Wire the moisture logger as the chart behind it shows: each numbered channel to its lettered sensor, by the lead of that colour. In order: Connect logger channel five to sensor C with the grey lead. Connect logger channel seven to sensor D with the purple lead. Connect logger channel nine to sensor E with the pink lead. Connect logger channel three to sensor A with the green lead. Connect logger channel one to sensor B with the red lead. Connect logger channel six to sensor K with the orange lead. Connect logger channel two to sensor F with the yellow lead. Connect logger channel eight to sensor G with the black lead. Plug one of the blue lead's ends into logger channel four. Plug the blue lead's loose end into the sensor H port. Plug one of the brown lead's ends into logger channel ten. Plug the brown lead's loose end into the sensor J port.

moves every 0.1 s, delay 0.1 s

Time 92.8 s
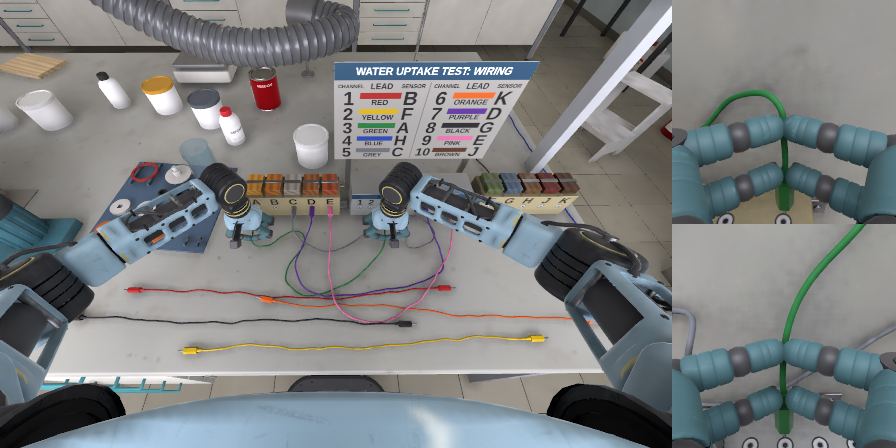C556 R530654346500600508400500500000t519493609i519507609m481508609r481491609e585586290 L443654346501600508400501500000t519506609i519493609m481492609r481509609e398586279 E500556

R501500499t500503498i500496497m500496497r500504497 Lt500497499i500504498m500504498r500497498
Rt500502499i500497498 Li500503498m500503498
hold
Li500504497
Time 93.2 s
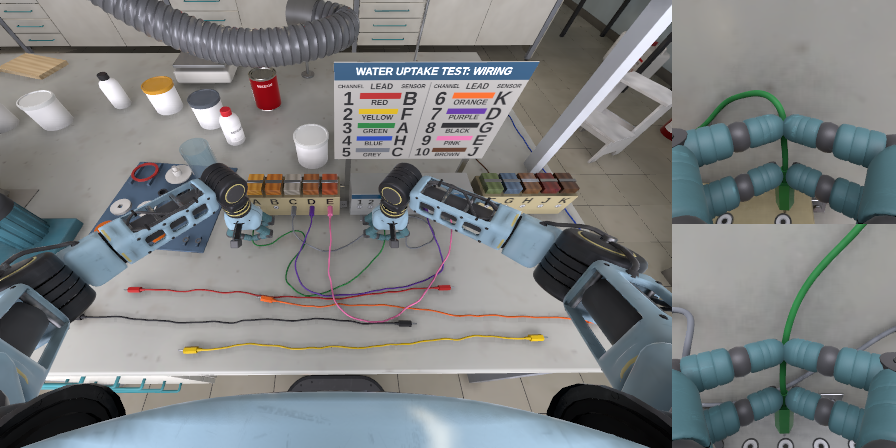C556 R530655347500600509400500500000t519493609i519507609m481509609r481491609e585586290 L443654347501600508400501499000t519506609i519492609m481492609r481509609e399586280 E500556

Lm500504497
L500500499500500501500
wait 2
L500499499
hold
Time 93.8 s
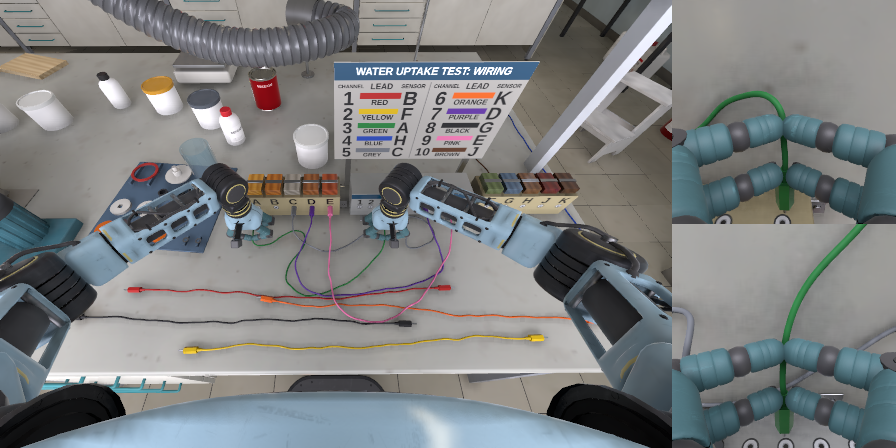C556 R530655347500600509400500500000t519493609i519507609m481509609r481491609e585586290 L442655347500600508400500499000t519506609i519492609m481492609r481509609e399587280 E500556

hold
R500499500 L500499500
R500499502 L500499502501501500500
R500498505 L501499504501502500500
R500498506500499500500 L501498506501503500500
R500498507 L501498506
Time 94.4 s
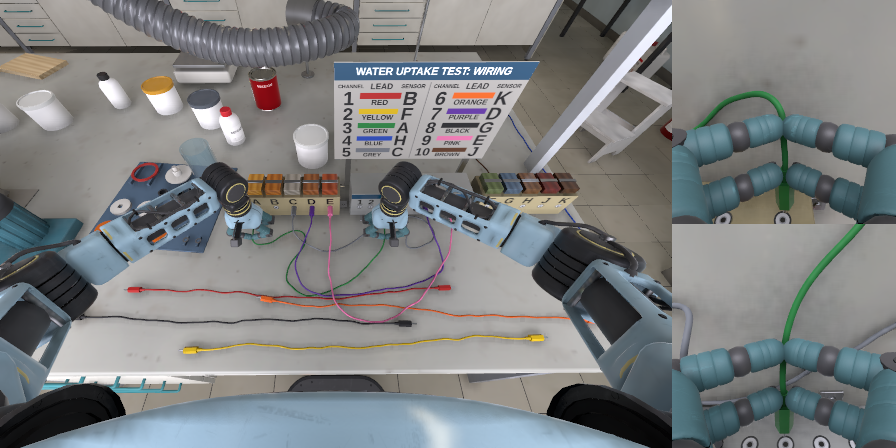C556 R530655348500600509400500500000t519493609i519507609m481509609r481491609e584586290 L442655348500600509400500501000t519506609i519492609m481492609r481509609e399586280 E500556

R500499507 L500499507500502500500
R500499506 L500499507
R501499506 L500499507
R500499506 L501499506
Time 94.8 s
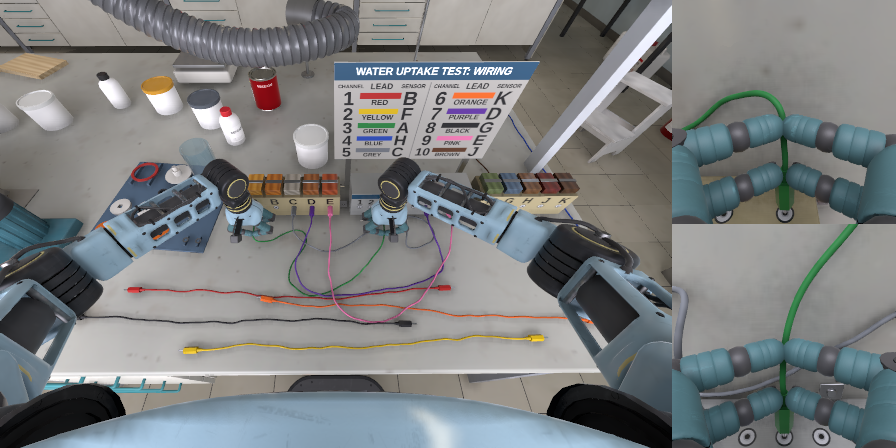C556 R530654350500600509400500499000t519493609i519507609m481509609r481491609e583585291 L443654350500600509400500503000t519506609i519492609m481492609r481509609e401586282 E500556

R500500506 L501499506
R500500507 L500499507t500497498i500505497r500496498
R500500508t500503498i500496497 L500500508
R501500509 L501500510
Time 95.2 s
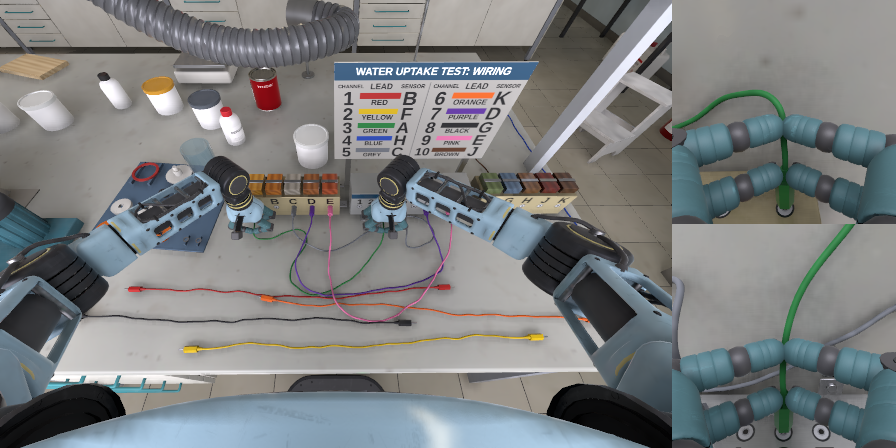C555 R530654353500600509400500499000t519493609i519507609m481509609r481491609e581585294 L442654353500600509400500503000t519506609i519492609m481492609r481509609e403586284 E500556

R501500510 L501500510
R501500510 L500499510
R500500511 L500499511
R501500511 L500500511
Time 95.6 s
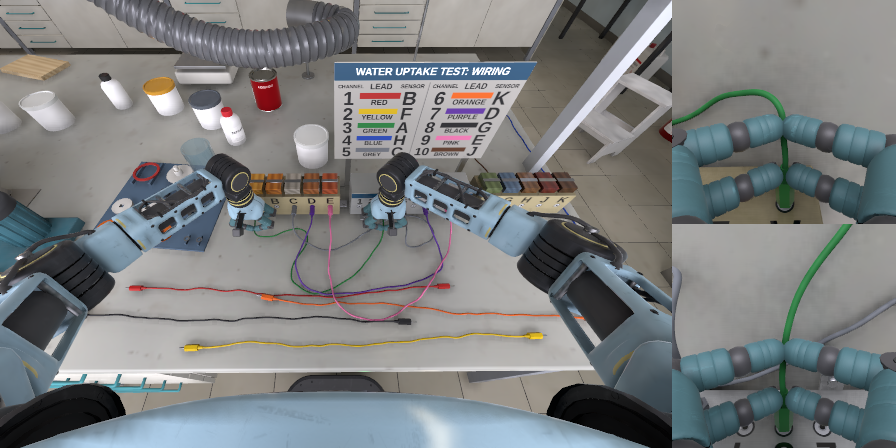C555 R530654356500600509400500499000t519493609i519507609m481508609r481491609e579585296 L442654355500600509400500503000t519506609i519492609m481492609r481509609e404586287 E500556

hold
hold
L500500507m500505497r500496497
Lt500497497i500505496r500495497
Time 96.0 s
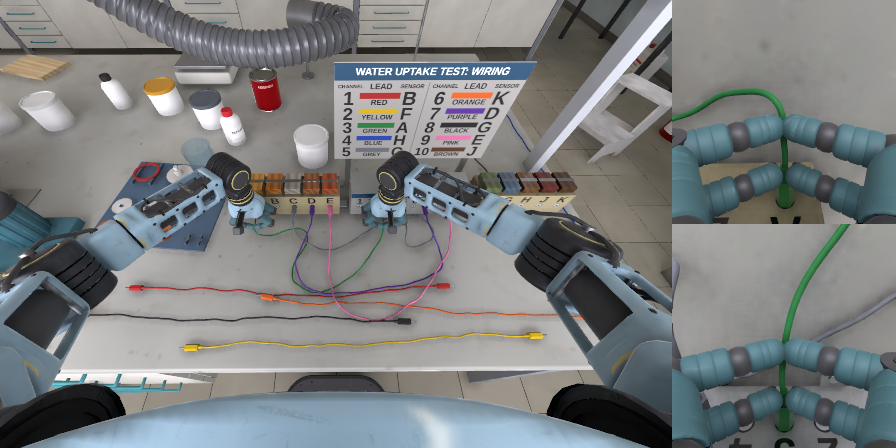C555 R530654357500600509400500499000t519493609i519507609m481508609r481491609e578585296 L443654356500600509400500503000t519506609i519492609m481492609r481509609e404586287 E500556

Lr500496497
R500500505 L500500506r500495497
R500499502 L500499502t500496497i500506496m500506496
R500499499498500500500t500502499m500497498r500504498 L500498499498500500500t500497498
Rt500499500i500500499m500500499r500500499 Lt500501499i500501498m500501498r500499498
Rt500494500i500505500m500504500r500496500 Lt500506500i500495500m500496500r500504500
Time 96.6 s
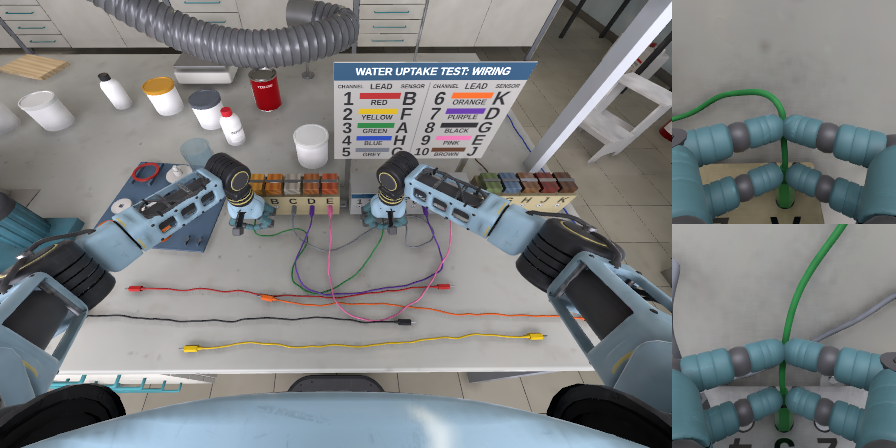C555 R530654356500600509400500499000t519493609i519507609m481508609r481491609e579585295 L442654355500600509400500503000t519506609i519493609m481492609r481509609e404586286 E500556

Rt500492500i500508500m500506500r500494500 Lt500508500i500493500m500493500r500506500
Rt500492500i500508500m500507500r500494500 Lt500508500i500492500m500493500
Rt500496500i500505500r500495500 L501500498i500495500m500494500r500505500
Ri500502500m500502500r500498500 L501499497t500502500i500498500m500498500r500502500
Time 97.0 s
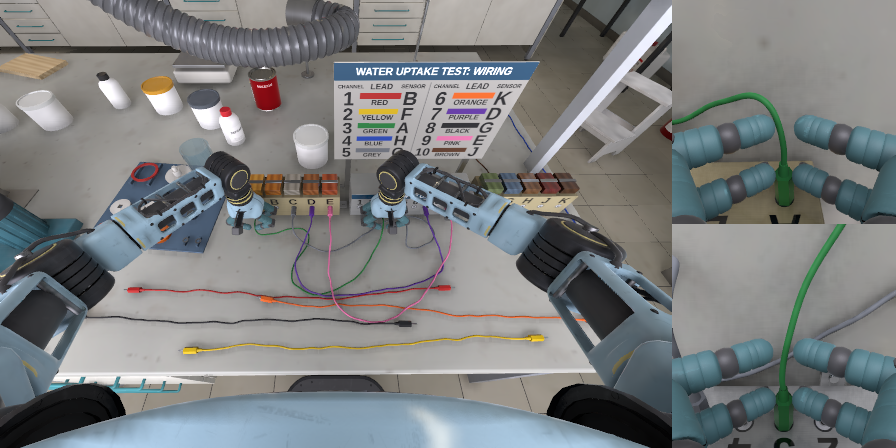C556 R530654355500600507400500499014t519485609i519515609m481515609r481485609e579585293 L443654354500600508400500503014t519515609i519485609m481485609r481515609e404586284 E500556

hold
R501496497 L500496497
R501490495e504494502 L500490495
R501483491499500501500 L500482491499500500500
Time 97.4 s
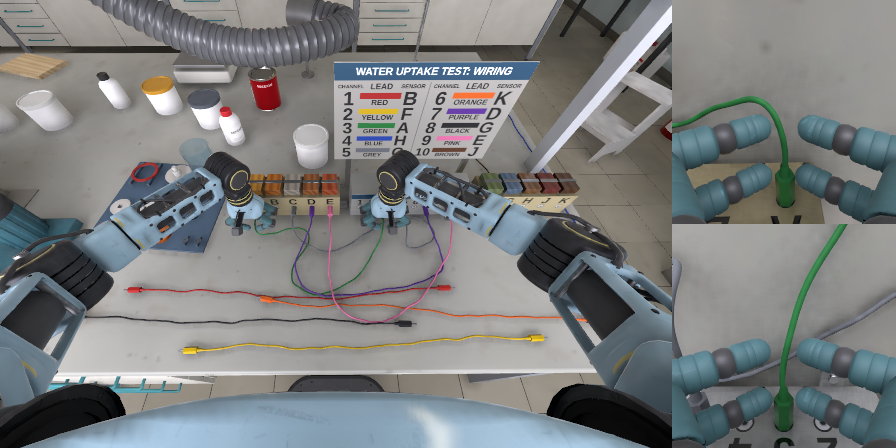C556 R530653354500600507400500499014t519485609i519515609m481515609r481484609e580584294 L443653353500600508400500503014t519515609i519485609m481485609r481516609e403586284 E500556

R500476483 L499474481499499500500
R502473474498502500500 L497471472498496500500t500507500i500493500m500493500r500507500
R504473467498507500500 L491473465498491500500
R506478465498513500500t500493500i500507500m500507500r500493500 L484480466498486500500
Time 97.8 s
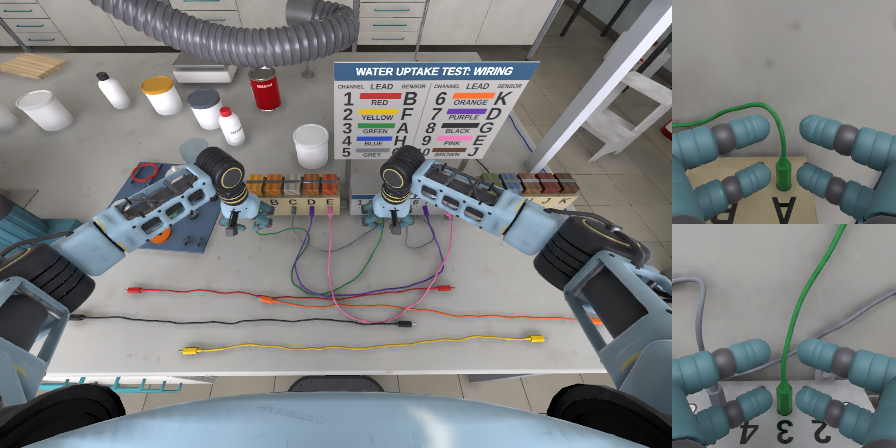C556 R530647349500600507400500500014t519485609i519515609m481515609r481484609e584582292 L442646348500600507400500501020t519518609i519482609m481482609r481518609e399584282 E500556

R508486470498517500500 L479488471497481500500
R509494476497520500500 L476495477497479499500
R510499480497521500500 L476499480497477499500i500499500
R511500482497522501500 L475500482498477499500
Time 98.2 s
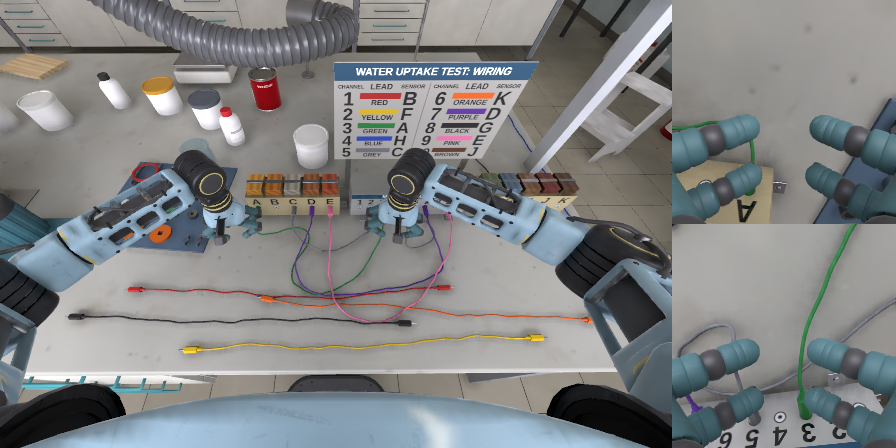C556 R532642340501600505402500518027t519478609i519522609m481522609r481478609e591582289 L436642339500600505402501481028t519522609i519478609m481478609r481522609e391582276 E500556

R511501482498522501500 L475501482498477500500e484491484
R511500482498522501500 L475500483498477500500
R511500483498522501500 L475500482498477499500
R511500483498521501500 L475500483498477499500
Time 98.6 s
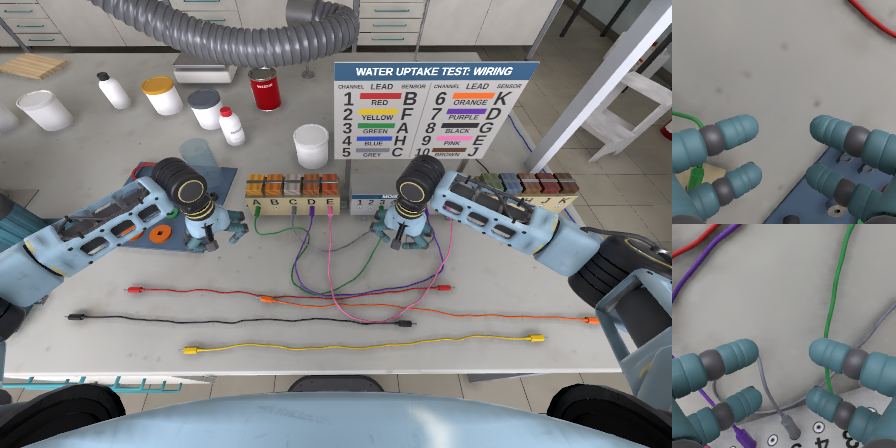C556 R536642335500600502409499541028t519478609i519522609m481522609r481477609e595583286 L428643334499600503410501456029t519522609i519477609m481478609r481522609e386580270 E500556

R511501484498521501500 L474501484498477499500
R512501484499521500500 L474501484498477499500
R512501484499522500500 L474500484499477499500
R512501484499522500500 L475500484499477500500
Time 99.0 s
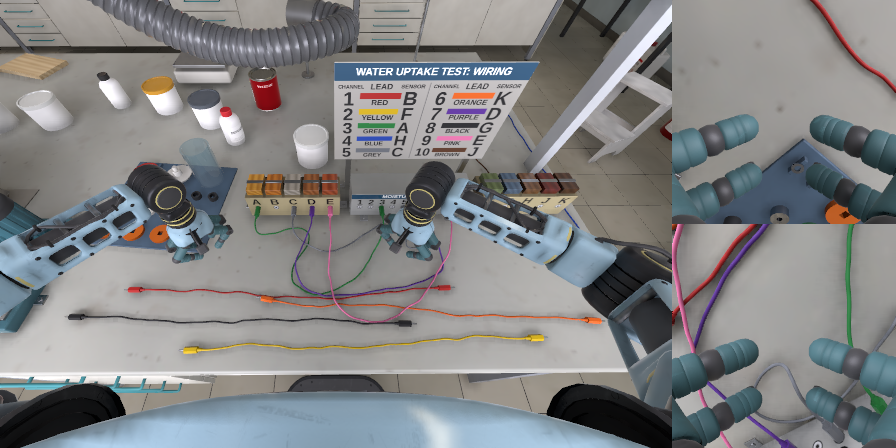C556 R539643330500600501421500562028t519478609i519522609m481522609r481477609e598584282 L419643329500600501424501435029t519522609i519477609m481478609r481522609e381576264 E500556

R511501484500522500500 L474500484500477500500
R512501484500522500500 L474501484500477500500
R512501485500522500500 L474500485500477500500
R513500485500522500500e512496488 L474501485500477500500
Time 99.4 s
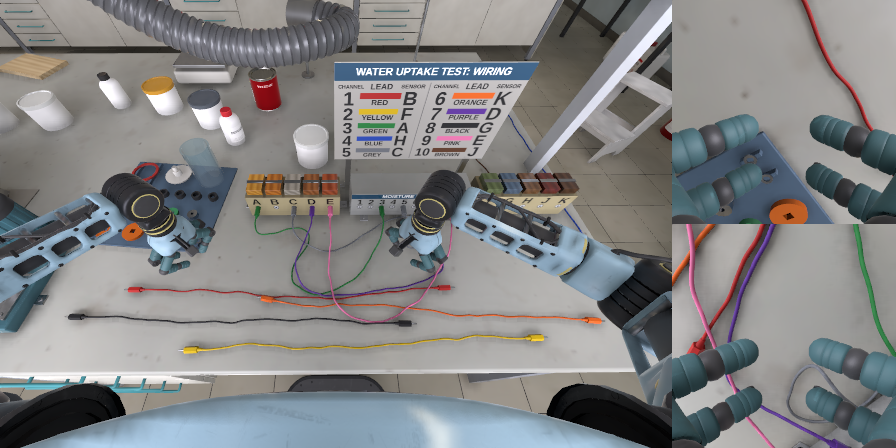C556 R543643325500600500441500581028t519478609i519522609m481522609r481477609e603585276 L410643324501600501446501416029t519522609i519477609m481478609r481522609e376570256 E500556

R512501485500521501500 L473500485499477500500
R513501485500521500500 L473500485500477500500
R513501485500521500500 L473500485500477500500
R513501485499522500500 L473501485500477500500
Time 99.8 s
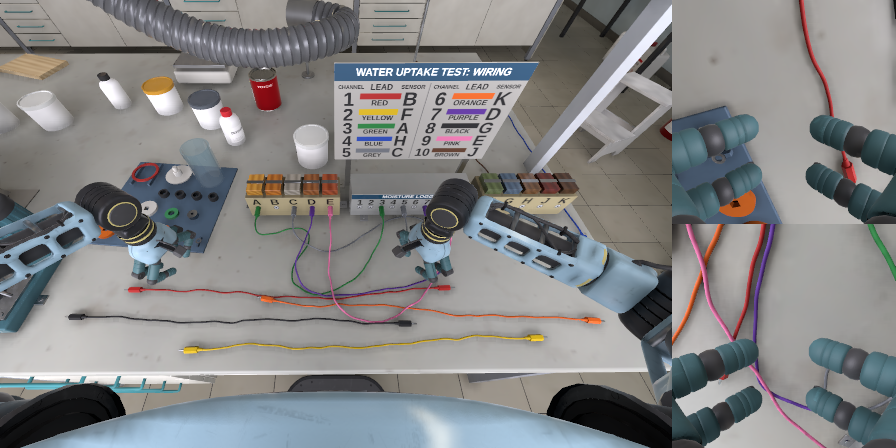C556 R547644321500600501459499591028t519478609i519522609m481522609r481477609e606584273 L402644320501600501466501406029t519522609i519477609m481478609r481522609e374566252 E500556

R513501485500522500500 L472501484500477500500
R514505484500521500500 L470505484500478500500
R516512482500518500500 L468512482500481500500
R516518481500513500500 L468518481499486500500
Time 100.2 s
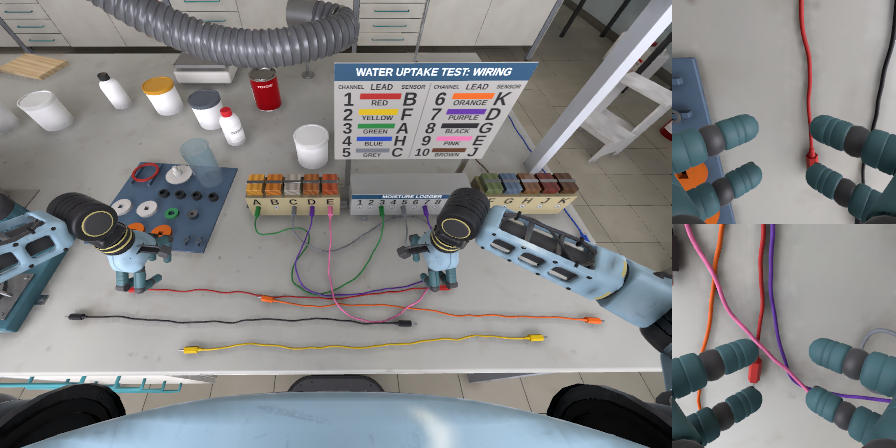C556 R551645316500600500482500598028t519478609i519522609m481522609r481477609e610583269 L393645315501600501491501400029t519522609i519477609m481478609r481522609e372560248 E500556

R514521483500508500500 L473520484
R510518487 L480517487
R507512492 L489511492
hold
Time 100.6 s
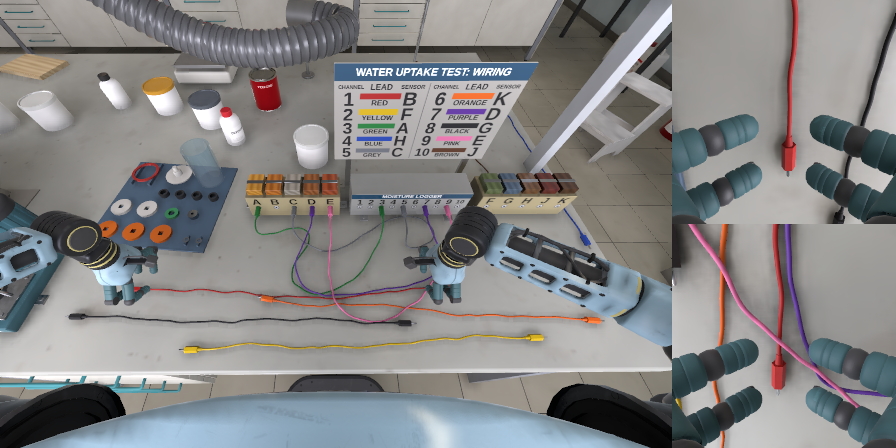C556 R555651312500600500492500600028t519478609i519522609m481522609r481477609e613582264 L385651310501600500500500400029t519522609i519477609m481478609r481522609e371557246 E500556

hold
hold
hold
R500508498499502500500t500501500i500499500m500499500r500501500
R501517498499504500500t500503498i500496498m500496498r500504498
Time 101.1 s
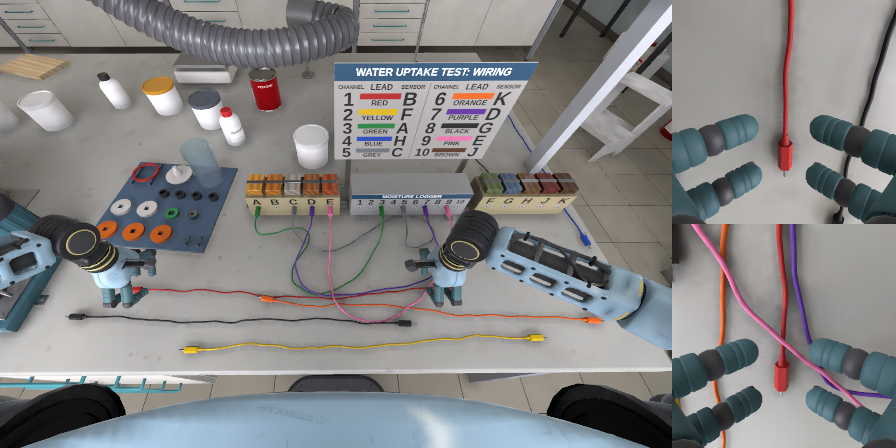C556 R555652311500600500492500600028t519478609i519522609m481522609r481477609e613582263 L384652310501600500500500400029t519522609i519477609m481478609r481522609e371557246 E500556

R501524498499505501500t500501499i500498499m500498499r500502499
R501526499t500503499i500495498m500495498r500505498
R501522499t500500501i500499500m500499500r500501500
R500517499501501500500t500503499i500496498m500496498r500504498
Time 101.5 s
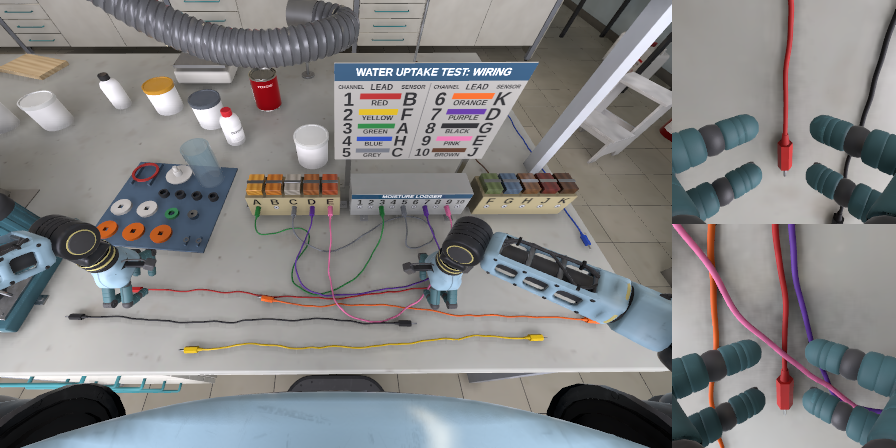C556 R556658311500600499496501600024t519480608i519520608m481520608r481480608e612584262 L384652310501600500500500400029t519522609i519477609m481478609r481522609e371557246 E500556

R495510499t500500501i500501501m500501501r500499501
R490505499m500501502
R483502499m500502502r500498502
R478501499m500502502
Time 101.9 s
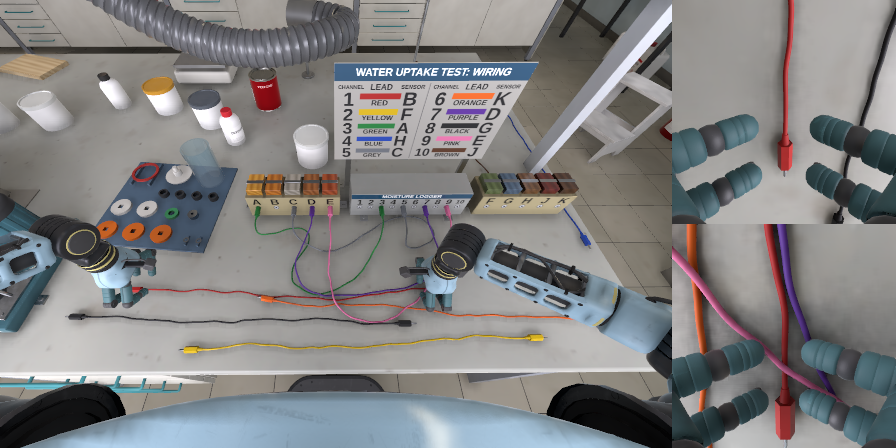C556 R554662311500600500497500600020t519481608i519518608m481518607r481481608e610587263 L384652310500600500500500400029t519522609i519477609m481478609r481522609e371557246 E500556

R475501499m500502502
R474501498t500498502i500502502m500502502
R476498497
R480495497t500497502
